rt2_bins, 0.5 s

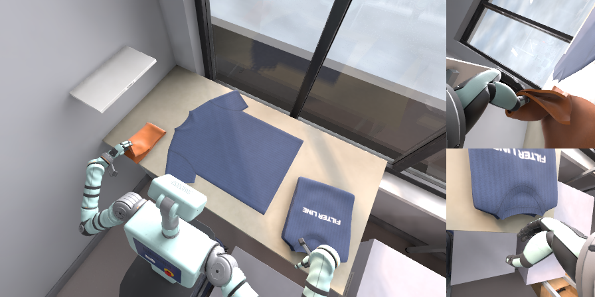R 272 -502 131, -50 34 -80, 55 -59 -59, 43, tips 13 12 104, 18 67 105, 3 67 105. L 363 491 105, 77 4 -64, -63 28 -73, 0, tips 15 -34 103, 19 -46 105, 7 -46 104. Base. Camera 140 -255 1151, 38 25 -89, 50 -87 -3

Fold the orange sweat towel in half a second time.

0 128 128 128 128 128 128 122 128 128 128 128 128 128 128 128 128 128 111 133 128 131 116 255 128 128 128 128 128 128 128 128 128 128 128 128
